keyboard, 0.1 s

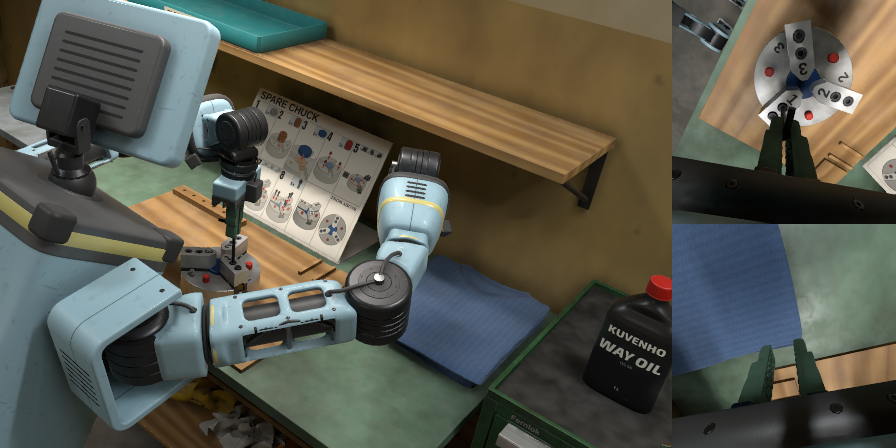R 203 731 1118, 0 100 -1, -65 0 -76, 22. L -117 709 1165, -3 100 1, 31 0 95, 6. Base. Camera 893, 6 50 86, 99 -11 0

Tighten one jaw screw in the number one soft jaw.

L> x6
